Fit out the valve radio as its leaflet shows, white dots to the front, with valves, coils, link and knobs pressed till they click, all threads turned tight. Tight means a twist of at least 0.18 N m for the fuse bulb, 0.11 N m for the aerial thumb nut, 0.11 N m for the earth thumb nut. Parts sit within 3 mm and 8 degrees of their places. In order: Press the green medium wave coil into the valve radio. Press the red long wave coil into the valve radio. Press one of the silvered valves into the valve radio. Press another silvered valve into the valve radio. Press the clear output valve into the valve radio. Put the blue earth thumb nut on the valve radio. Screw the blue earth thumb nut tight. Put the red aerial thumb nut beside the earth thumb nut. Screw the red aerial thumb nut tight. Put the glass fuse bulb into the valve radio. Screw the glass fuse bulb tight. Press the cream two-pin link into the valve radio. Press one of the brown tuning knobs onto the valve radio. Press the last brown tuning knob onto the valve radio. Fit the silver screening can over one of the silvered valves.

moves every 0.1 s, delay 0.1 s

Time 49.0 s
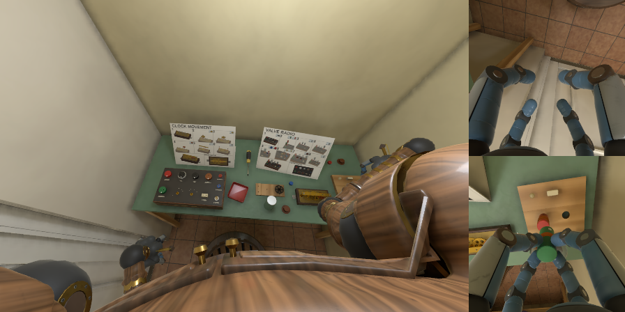C557 R684698343502600501558500418026t500478678i523500678m500523678r477500678e600664291 L397740259482598512578522442059t500540679i539500679m500461679r461500679e457649161

R492495500e481499521
R490497499500498500500e481498519
R490497499499497499500e483499514
R490497499499497499500e486500510
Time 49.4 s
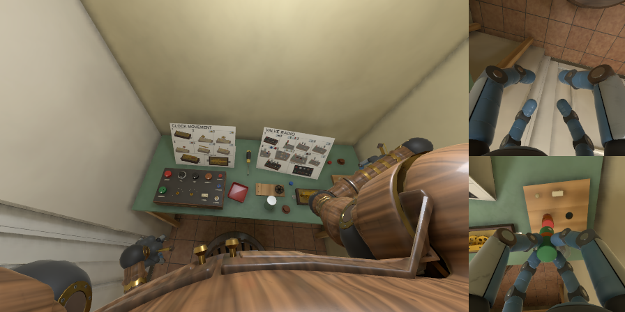C557 R680696343503600503561501420026t500477678i523500678m500523678r477500678e592664298 L398740259482598512578522442059t500540679i539500679m500461679r461500679e457649161

R480496499501494498500e479505503
R467495499502490497500e468511493
R459494499502488495500e464515483
R452495499503485494500e466519466
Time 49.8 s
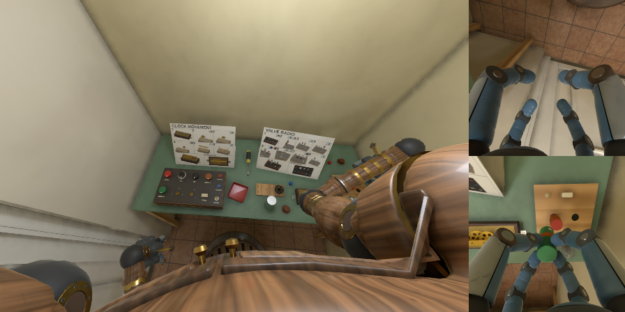C557 R671695343506600505568500427026t500478678i523500678m500523678r477500678e581667298 L397740259481598512578522442059t500540679i539500679m500461679r461500679e457649161

R446497498504482493500e470521448
R443498497504480493500
R443499498505480494500
R442499499505479494500
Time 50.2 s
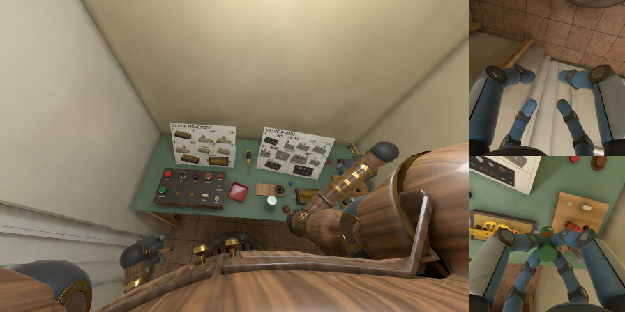C557 R650694343515598513584494447026t500477678i523500678m500523678r477500678e568675277 L398740259482598512578522442059t500540679i539500679m500461679r461500679e458649161

R440500498503477495500
R439501498502476496500
R439502499501476497500
R440502499500476498500
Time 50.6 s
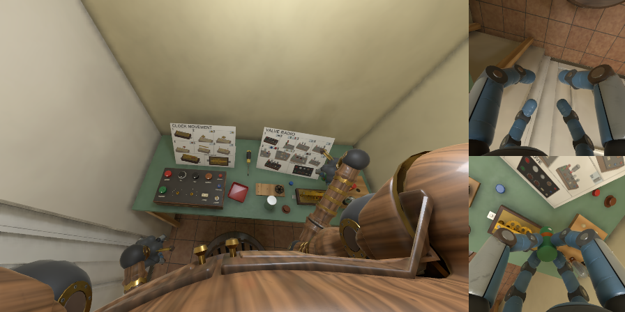C557 R624693343519595523596486477026t500477678i523500678m500523678r477500678e565677249 L398740260482598512578522442059t500540679i539500679m500461679r461500679e458649162

R440502499499476499500
R440503499499475500500
R440503499498475500500
R440503499498475499500
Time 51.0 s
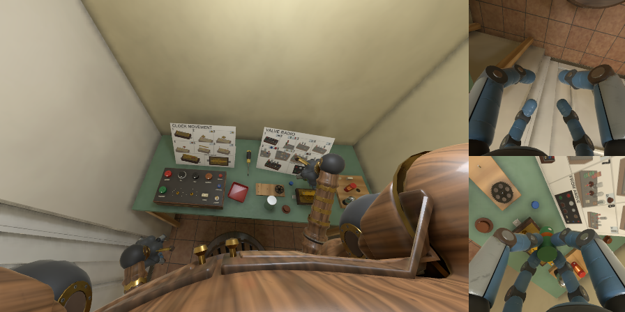C557 R598694343514595528598482513026t500477678i523500678m500523678r477500678e567674233 L398740260482598512578522442059t500540679i539500679m500461679r461500679e458649162

R440503499499474499500e511495487
R440503499499474500500e512496492
R440503499499474500500
R441503499499474499500
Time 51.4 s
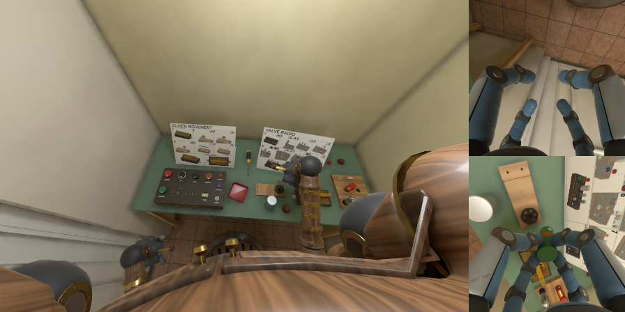C557 R572695343505595530585480549026t500477678i523500678m500523678r477500678e572673228 L398741260482598512578522442059t500540679i539500679m500461679r461500679e458649162

R441503498500474499500
R441502498500474500500
R441502498500474500500
R441502499500474499500
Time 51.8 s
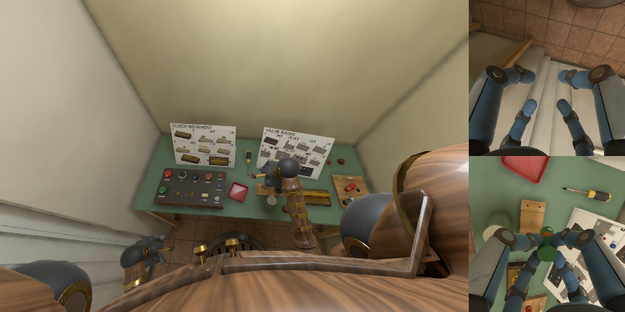C557 R546696342496595530559478578026t500477678i523500678m500523678r477500678e574673230 L398741260482598512578522442059t500540679i539500679m500461679r461500679e458649162

R442502499501475499500
R442501499501475499500
R442501498502475499500
R441500498502476499500
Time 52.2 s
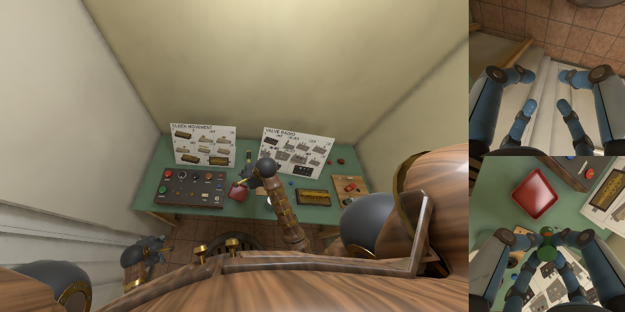C557 R520697341488595528524476594026t500477678i523500678m500523678r477500678e572675239 L398741260482598512578522442059t500540679i539500679m500461679r461500679e458649162

R441500498502476499500
R442500498502476499500
R442499498503477499500
R442499498503478499500
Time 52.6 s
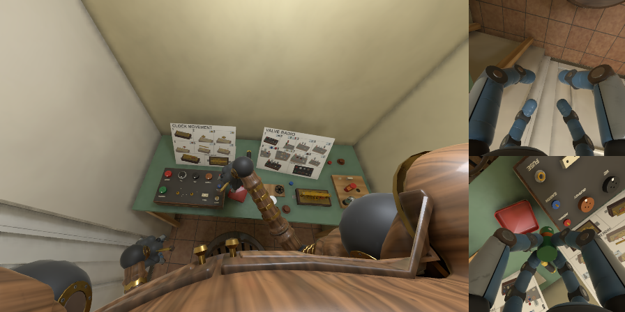C557 R494698340481595525488472595026t500477678i523500678m500523678r477500678e566677250 L398741260482598512578522442059t500540679i539500679m500461679r461500679e458649162

R442499498502479498500
R442498498501479497500
R442497498500479496500
R441497498498480494500
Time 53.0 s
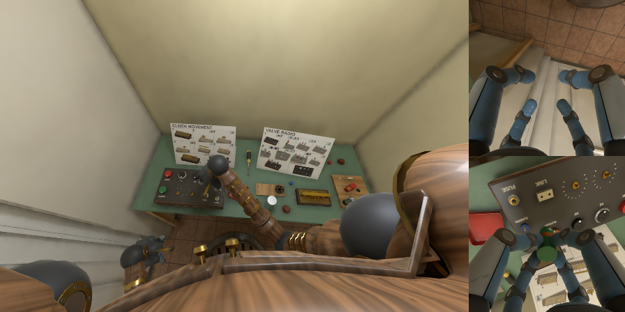C557 R468697339478595521456471585026t500477678i523500678m500523678r477500678e553677263 L398741260482598512578522442059t500540679i539500679m500461679r461500679e458649162

R441497498497481493500
R441496498497482492500e448484535
R441496498496483492500e445479533
R441496497495484492500
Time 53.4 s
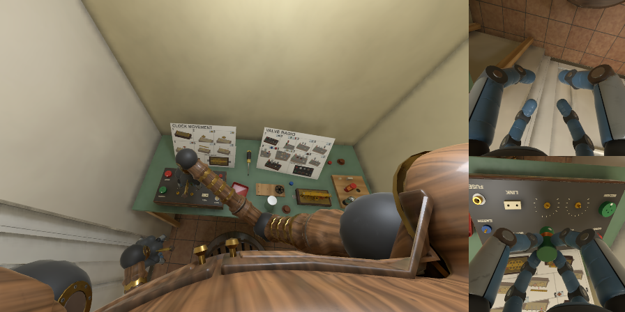C557 R442697338484598512430481569026t500477678i523500678m500523678r477500678e532672279 L398741259482598512578522442059t500540679i539500679m500461679r461500679e459649161

R441496497496484492500
R441497497496488493500
R442498498496493495500
R447499497498496497500
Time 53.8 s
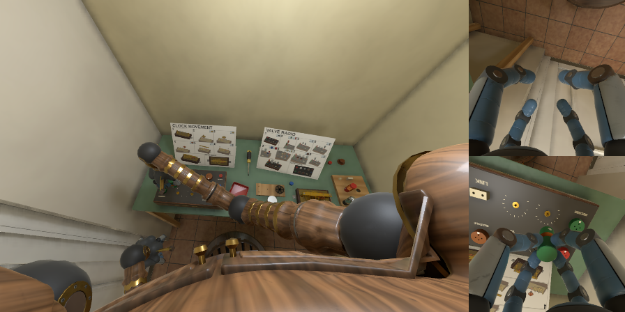C557 R416696336497600502415496552026t500477678i523500678m500523678r477500678e507658292 L399741259482598512578522442059t500540679i539500679m500461679r461500679e459649161

R457501497499499499500
R474504498
R491507499
R500508500
